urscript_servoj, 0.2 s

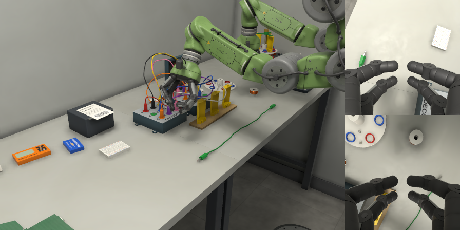R joints -8 -28 96 44 115 145 -80, 471 -170 141, 3 -11 -99, -89 -46 3, 11, tips 18 -14 131, 18 14 130, -18 17 147, -18 -17 147. L joints -4 -26 86 49 90 144 -51, 459 301 133, -4 52 -85, 97 21 8, 12, tips 18 14 131, 18 -14 130, -18 -16 146, -18 17 147. Torso joints 699. Base. Camera -140 1025 560, 58 -69 -43, -76 -65 0
servoj([-0.1435, -0.4926, 1.6810, 0.7734, 2.0057, 2.5354, -1.3918]) # right
rq_move(232) # right
set_thumb([0.018, -0.014, 0.131]) # right
set_index([0.018, 0.014, 0.130]) # right
set_middle([-0.018, 0.017, 0.147]) # right
set_ring([-0.018, -0.017, 0.147]) # right
servoj([-0.0686, -0.4586, 1.5034, 0.8628, 1.5675, 2.5080, -0.8883]) # left
rq_move(231) # left
set_thumb([0.018, 0.014, 0.131]) # left
set_index([0.018, -0.014, 0.130]) # left
set_middle([-0.018, -0.016, 0.146]) # left
set_ring([-0.018, 0.017, 0.147]) # left
set_torso([0.699])
set_base([0.000, 0.000, 0.0000])

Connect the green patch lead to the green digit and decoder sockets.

servoj([-0.1636, -0.7244, 1.6839, 1.0132, 1.9354, 2.4985, -1.3552]) # right
set_thumb([0.018, -0.014, 0.130]) # right
servoj([-0.1387, -0.6237, 1.4993, 0.9570, 1.4796, 2.4471, -0.8430]) # left
set_thumb([0.018, 0.014, 0.130]) # left
set_base([0.000, 0.000, 0.0001])
